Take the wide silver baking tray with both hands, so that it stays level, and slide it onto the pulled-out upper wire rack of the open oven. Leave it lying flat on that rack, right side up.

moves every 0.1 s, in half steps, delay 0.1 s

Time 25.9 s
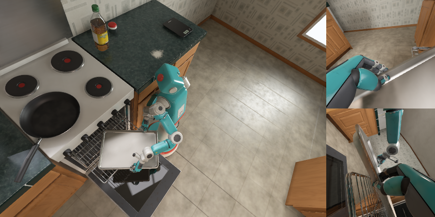C559 R514779358474578443511444418000t510527582i515534582m504533582r493529537l486528534e543762440 L495779292435576501497497600000t510478581i516465583m504471581r493471537l486472534e564745339

R510500501501492498500
Rt505536469m497477477 L499500504
R503504497503494497500 Lm499508494
R499498504500500500500
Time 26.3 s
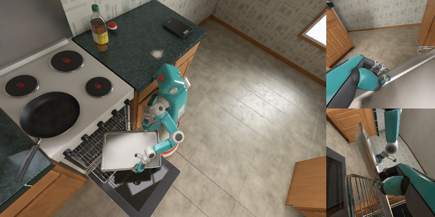C559 R515778358474577441512442419000t510528581i515535582m504535583r493529537l486528534e543763441 L502778291436577497492498600000t510479581i516466583m504471580r493471537l486472533e567744341

R498498501500500500500t504535470m497477478 L498498501500500500500
hold
R498500501 L499498502
hold
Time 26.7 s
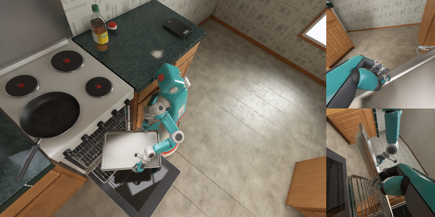C559 R516778358476577441513442420000t510528581i515535582m504535583r493529537l486528534e543762441 L502778291437578497492498600001t510479581i515466583m504471581r493471537l486472533e566743341

hold
R498500499
R508500494502504501500e514512487 L503498497499502502500
R520500489500506500500e530524482 L508500494498504501500
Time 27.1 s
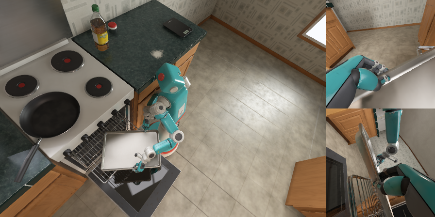C559 R516779358476577441513442419000t510528581i515535582m504535582r493529537l486528534e543762441 L502778291437578497492498600000t510479581i516466583m504471581r493471537l486472533e566744340

R499498502502500501500 L497498503498498501500
R499498502 L492496506
hold
L499496502499498502500
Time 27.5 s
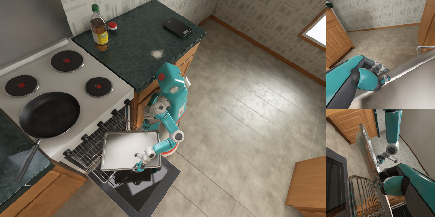C559 R516779358476577441513443419000t510528581i515535582m504535583r493529537l486528534e543762440 L502778291437578497493498600000t510479581i515466583m504471581r493471537l486472533e566744340

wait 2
L499498502t506463473
R498500499e509508492 L500500500
Re514512489
R499498502 L499496502
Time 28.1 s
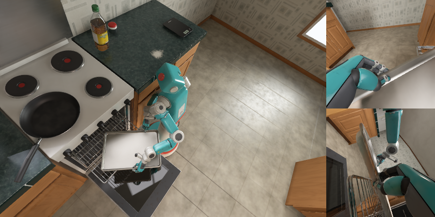C559 R516778358476577441513443419000t510528581i515536582m504535583r493529537l486528534e543762440 L502778291437577497493497600000t510479581i515466583m504471581r493471537l486472533e566743340

hold
hold
hold
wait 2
R498488501e507494496 L499488502e496516513
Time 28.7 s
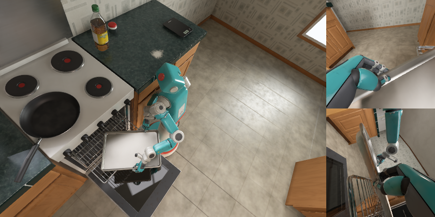C559 R516778358476577441513443419000t510528581i515535582m504535583r493529537l486528534e543762440 L502778291437577497493497600000t510479581i515466583m504471581r493471537l486472533e566743340

R498476501e513484491 L499474502e491524522
R501470502e517480491 L501468502e486522525
R506476500e515486490 L506476500e482524524
Re511496491 Le482526518
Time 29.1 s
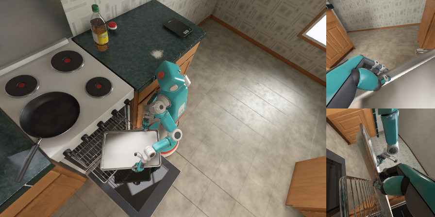C559 R515774358476577441513442419000t510528581i515535582m504535583r493529537l486528534e545760439 L501773291437578497493498600000t510479581i515466583m504471581r493471537l486472533e565746344

hold
hold
hold
R501500502502504501500 L493498504499502502500
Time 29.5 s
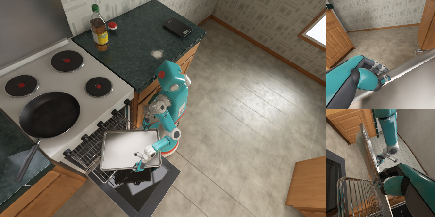C559 R515773358476577441513442419000t510528581i515535582m504535583r493529537l486528534e547760438 L501773291437578497493497600000t510479581i515466583m504471581r493471537l486472533e563749346

R503502505502510501500 L483500509499506502500e495494488
R502502507502514501500 L469502514499512504500e493490481
R498504508501518502500t504535472 L458502521499516504500e484498483
R492506512502522501500 L446504528499518502500e473510486
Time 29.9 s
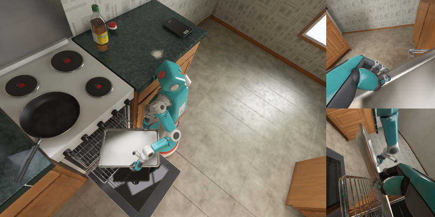C559 R515774359472578444507443418000t510528581i515535582m504534583r493529537l486528534e549761439 L496774294437577502500497600000t510479581i515466583m504471581r493471537l486472533e562748343

R489508517502522501500 L437506536499520502500e465516485
R484508518502522501500 L434508539499520504500e462518489
R480508517502522501500 L434506539499520504500e457518489
R478510518502522501500 L434506539499520504500e455518491
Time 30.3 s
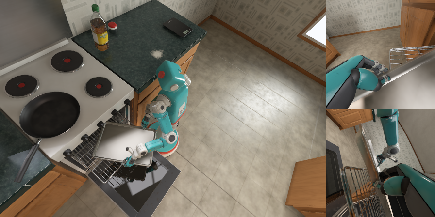C559 R511776363463578449494443418000t510527582i515535582m504534582r493529537l486528534e554764439 L482776301437577512516497599000t510479581i515466583m504471581r493471537l486471533e556750340

R476510516502520501500 L436506539499518504500
R479508515502518501500t505536470e501500498 L444506535499514504500
R482504511502514501500 L454504530501512502500
R485504508502510501500 L464502523501508502500
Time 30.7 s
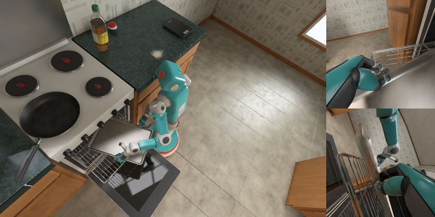C559 R506779367456578455482444419000t510527582i515535582m504534582r493529537l486528534e557765438 L469778309439577520529498596000t510479581i515466583m504471581r493471537l486471533e547753338

R491502503502508501500 L475500515499506504500
R496500501
L499498502
hold
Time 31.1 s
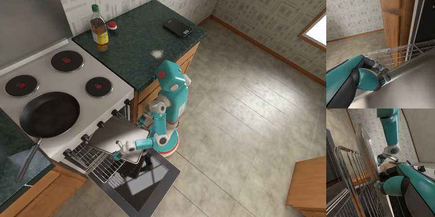C559 R504779367454578458479444420000t510527582i515535582m504534582r493529537l486528534e557765437 L464778312440576523534498594000t510479581i516466583m504471581r493471537l486471533e543754338

hold
Re490496505
Re476488516
Re468482524
R502498501e464478523
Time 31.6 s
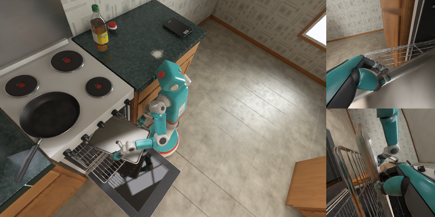C559 R504779367454578458479444420000t510527582i515535582m504534582r493529537l486528534e555764439 L464778312440576523534498594000t510479581i515466583m504471581r493471537l486471533e543754338

Re465478521
Re468478518
R502498501500502500500e473480513 L501496502
R498498501500504500500e486488504 L492498506499502502500
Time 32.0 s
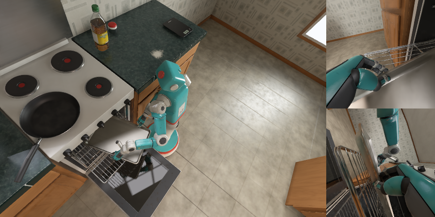C559 R504779367454578458479444420000t510527582i515535582m504534582r493529537l486528534e548760443 L464778312440576523534498594000t510479581i515466583m504471581r493471537l486471533e543754338

R502498501500500500500 L502496501499498502500
Lt506463472m499507495
L507496498
hold
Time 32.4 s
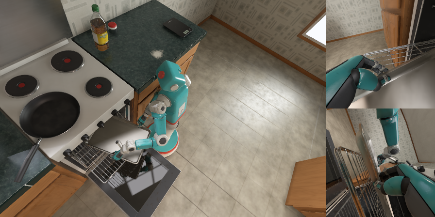C559 R504779367454578457479444420000t510527582i515535582m504534582r493529537l486528534e548760444 L464778312440577523534498594001t510479581i515466583m504471581r493471537l486471533e543754338

hold
R504498499
R509500497
R513504491
R515506490
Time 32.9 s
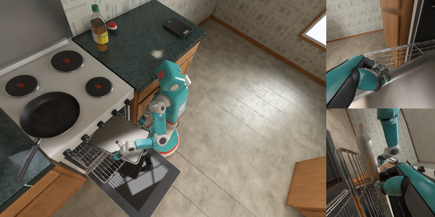C559 R505780367454578457479444420000t510527582i515535582m504534582r493529537l486528534e548760444 L464778312440577523534498594001t510479581i515467582m504471581r493471537l486471533e543754338

hold
Lm499508493
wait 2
L502498499
R502504501e501510498 L502504499e489524517
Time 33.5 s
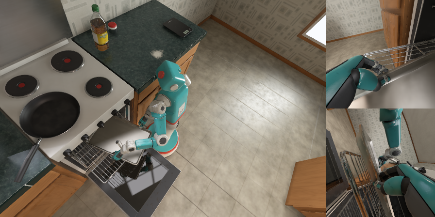C559 R506781366454578457479444420000t510527582i515535582m504534582r493529537l486528534e550761442 L464778312440577524534498594001t510480581i515467582m504471581r493471537l486471534e543754338

R504518501e503524497 L502516501t507462471i493524481e480550534
R504524501e502532499 L502522501e476560539
R502516501e501526496 L502516501e475550534
Le480530525
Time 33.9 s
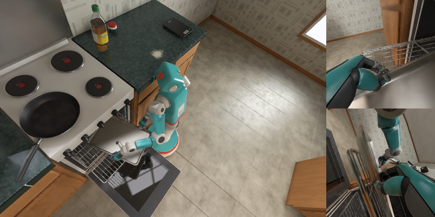C559 R507785366454578457479444420000t510527582i515535582m504534582r493529537l486528534e551766442 L464782312440577523534498594001t510480582i515467582m504471581r493471537l486471534e541762343

hold
hold
hold
R499498504502504501500 L492498506499500502500
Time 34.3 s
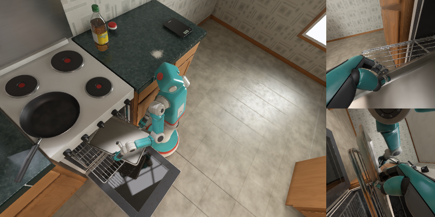C559 R507785366454578457479444420000t510527582i515535582m504534582r493529537l486528534e551767442 L464783312440577523534498594001t510480582i515467582m504471581r493471537l486471534e539765346

R494498507502506501500 L483498516499504502500
R489498509500510500500 L472498523499506504500
R486496513500512500500 L464498531499508504500
R481496515502516501500 L455498539501512502500
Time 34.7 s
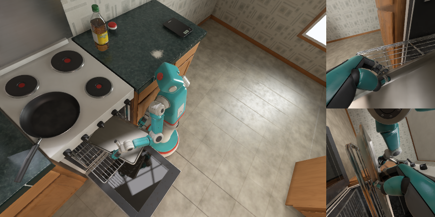C559 R504785367452578459475443421000t510527582i515535582m504534582r493529537l486528534e552768441 L459783316441577526539499592001t510480582i515467582m504471581r493471537l486471534e536766346

R476496518502518501500 L447498545501514502500
R474498517500518500500 L444498548499514502500
R475498515500518500500 L446498549499514502500
R477496514502516501500 L451496544501514504500
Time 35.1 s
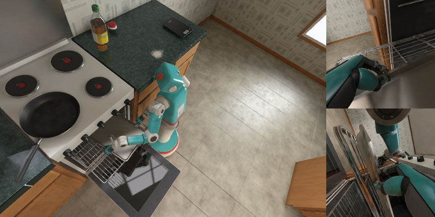C559 R499785371447578466465444425000t510527582i515535582m504534582r493529537l486528534e555769440 L448784326445577533550498587001t510480582i515467582m504471581r493471537l486471534e528766346

R480496513502514501500 L460496538501512504500
R485496510500512500500 L471496529499508502500
R490498505500508500500 L479498521499504502500
R497504503 L490504512
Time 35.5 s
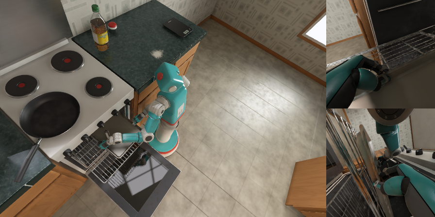C559 R494785374444578471458444429000t510527582i515535582m504534582r493529537l486528534e556770437 L439784333449577538558498582001t510480582i515467582m504471581r493471537l486471534e521766347

R499510502e493496502 L499508504
R502514501e493496502 L502508501
R502510499e496498499 L502506501501498502500
R502506499e497498497
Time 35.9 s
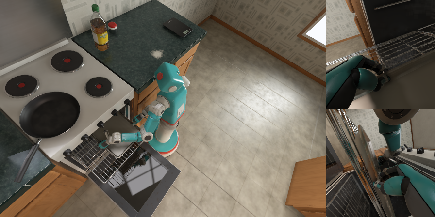C559 R494788374444578471458444429000t510528582i515535582m504534582r493529537l486528534e556770437 L438786334449577539558498581001t510479581i515467582m504471581r493471537l486472534e519766348

Re496498499
Lt508463471i493524482m499509493
Rt504535471
R502500501t502529480i498489495m498481485
Rt499511496i500496499m499493496
Rt500499500i500501500m500501500
Rt500496500i500503500m500503500
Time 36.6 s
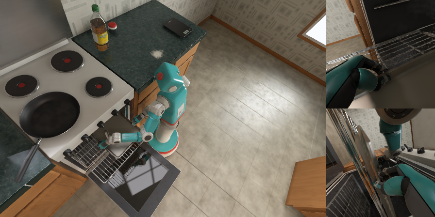C559 R494788374444578471458444429000t510528582i515536582m503535583r493529537l486528534e556770437 L438786334449576539559498581001t510479581i515466583m504471581r493471537l486472534e519766348

Rt501494500i500505500m500504499
Rt501490501i500509500m501508499r500499503l500499502
Rt501488501i500506500r500498504l500498502
Rt501487501i500502500m501504500r500498504l500499504
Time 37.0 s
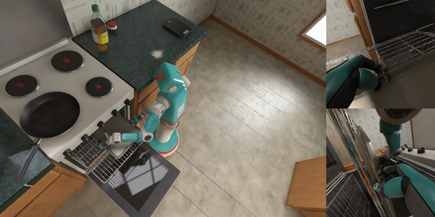C559 R494788374444578472458444429007t510526580i515543583m504541582r493528538l486527535e556770437 L438786334449577539558498581001t510479581i516466583m504471581r493471537l486472534e519766348

Rt501483501i500503500m500504500r500499503l500500502
Rt501482502r500500503l500500501
Rt501481502r500500501l500500501
Rt500493501r500500501
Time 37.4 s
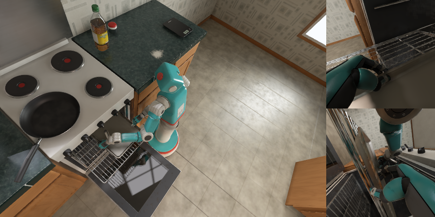C559 R494788374444578472458444429025t510512582i515547582m504546582r493527542l485526537e556770437 L438786334449576539558498581001t510479581i516466583m504471581r493471537l486472533e519766348

R502496501t500504500r500500501l501500502 L502496499
R505486504t500508500
R510474509t500504500i500502500m500503500
R518460516
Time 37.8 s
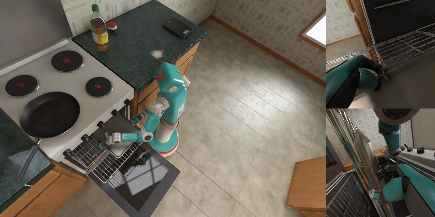C559 R494787374444578472458444429025t510512582i515547582m504547582r494527543l486526539e556770437 L438786334448576539558498581000t511479581i516466583m504471581r493471537l486472533e519766348

R522450523t500497500i500504500m500505500
R526450533 L497496495
R527454535 L491496487
R524466532 L486496477
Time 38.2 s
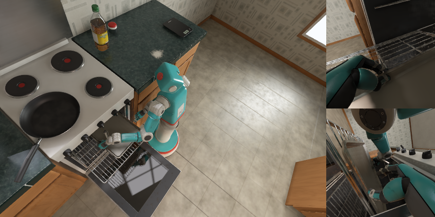C559 R499777380444578472458444429031t510510582i515551583m504552582r494527543l486526539e557770443 L438786334448576539558498581000t511479581i516466583m504471581r493471537l486472533e519766348

R518478524 L481496472
R511488514 L478496468
L480496469
L485496475
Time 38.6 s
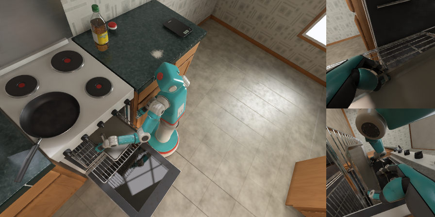C559 R502773384444578472458444429032t510510582i515551583m504552582r494527543l486526539e559769448 L433786328448576539558498581000t511479581i516466583m504471581r493471537l486472533e514763345

L489496482
L495500490
L499502498t505464472i493525481m499509493
L502500501
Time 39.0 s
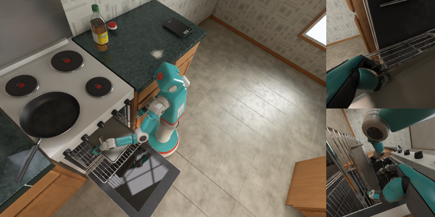C559 R502773384444578472458444429032t510510582i515551583m504552582r494527543l486526539e559769448 L431787324448576538558498582000t511479581i516466583m504471581r493471537l486472533e510760344

hold
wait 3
R502500501 L504494501
R500500500 L506494502500502500500
hold
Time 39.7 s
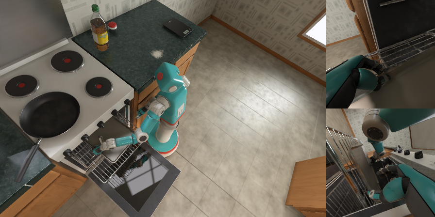C559 R501773384444578472458444429032t510510582i515551583m504552582r494527543l486526539e559769448 L431787324448576539558498581000t511478581i516465583m504471581r493471537l486472533e510760344

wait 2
L502498501t502478490i496515492m500505496
Lt500499500i500501500m500501500
Lt500502500i500498500m500498500
Lt500504500i500496500m500496500
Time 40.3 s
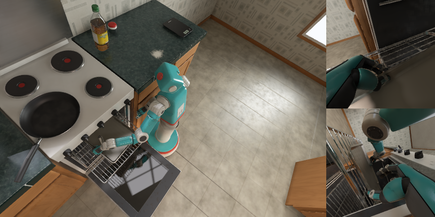C559 R501773384444578472458444429032t510510582i515551583m504552582r494527543l486526539e559769448 L431787325449577539559498581002t511479581i516464583m503470581r493471537l486472533e511760344

Lt500506500i500491500m500488500r500500501l500500501
Li499491499m501487500r500502504l501501503
Lt499500500i500495499m501487500r500501503l500501502
R502498501498500499500 Lm501495500r500501504l500501503
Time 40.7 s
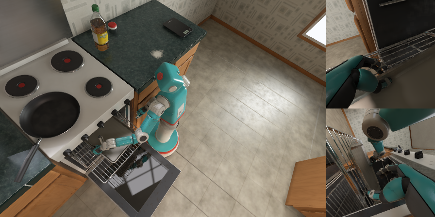C559 R501773384444578472458444429032t510510582i515551583m504552582r494527543l486526539e559769448 L431787325449576539559498581017t511485582i516457583m503460582r493472538l486472534e511760344

Lt500501500i500497500m500496501
Lr500500501l501501502
L504490499t500502501m500499501r500500501l501501502
L507478498r500500501l501501502
